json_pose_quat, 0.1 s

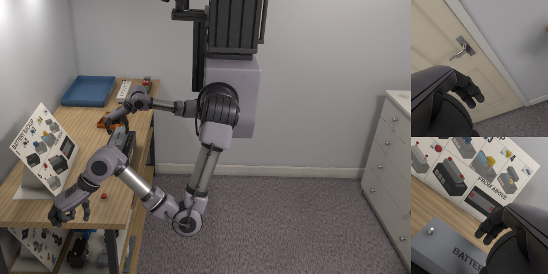R 482 -419 157, 0 0 -100, 100 0 0, 63, tips 15 8 124, 24 87 126, 5 85 125, -11 40 66, -27 38 59. L 469 350 281, -1 0 -100, -96 -26 0, 60, tips 15 -9 124, 24 -84 125, 5 -84 125, -11 -40 66, -27 -37 59. Base. Camera 110 1257 1099, -3 -87 -50, -100 1 4
{"right": {"position": [0.482, -0.419, 0.157], "rotation": [0.001, 0.706, 0.708, 0.001], "gripper": 0.063, "thumb": [0.015, 0.008, 0.124], "index": [0.024, 0.087, 0.126], "middle": [0.005, 0.085, 0.125], "ring": [-0.011, 0.040, 0.066], "little": [-0.027, 0.038, 0.059]}, "left": {"position": [0.469, 0.350, 0.281], "rotation": [0.001, 0.795, -0.607, -0.003], "gripper": 0.060, "thumb": [0.015, -0.009, 0.124], "index": [0.024, -0.084, 0.125], "middle": [0.005, -0.084, 0.125], "ring": [-0.011, -0.040, 0.066], "little": [-0.027, -0.037, 0.059]}, "base": [0.000, 0.000, 0.000]}

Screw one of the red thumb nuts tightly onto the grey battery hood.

{"right": {"position": [0.484, -0.398, 0.190], "rotation": [0.001, 0.642, 0.767, 0.001], "gripper": 0.044, "thumb": [0.015, 0.019, 0.124], "index": [0.023, 0.077, 0.126], "middle": [0.005, 0.074, 0.125], "ring": [-0.012, 0.040, 0.066]}, "left": {"position": [0.469, 0.349, 0.281]}}
